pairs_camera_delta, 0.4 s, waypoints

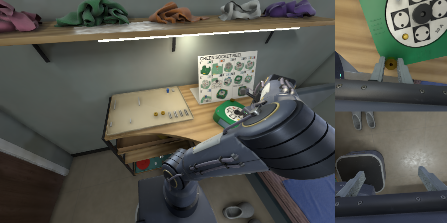R 420 574 104, 0 68 73, 20 72 -67, 110. L 374 67 545, 0 69 73, 95 -22 21, 24. Base. Head 78 47. Camera 1309, 0 -68 -73

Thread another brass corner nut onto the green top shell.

R: position x=+0 y=+0 z=+0 | L: position x=+0 y=+5 z=+6 rotation rx=+0.5 ry=+0.5 rz=+0.2 grip=-24 | base forward=+0 left=+0 turn_left=+0.0 | head pan=-0.1 tilt=+0.0
